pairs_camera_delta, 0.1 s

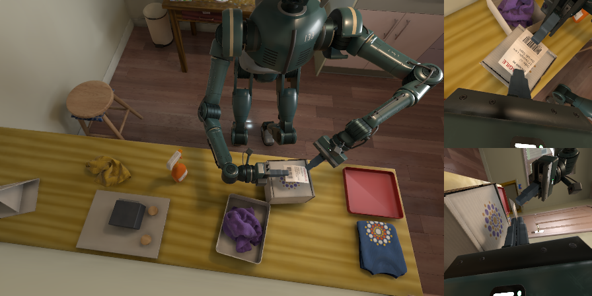R 237 96 842, 100 0 9, 8 -44 -90, 0. L 331 71 847, -55 63 55, -52 -77 36, 0. Base. Camera 979, 0 -43 -90

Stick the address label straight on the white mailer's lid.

R: position x=-5 y=+7 z=+14 rotation rx=-0.1 ry=-2.9 rz=+1.4 | L: position x=-14 y=+15 z=+11 grip=+4 | base forward=+0 left=+0 turn_left=+0.0
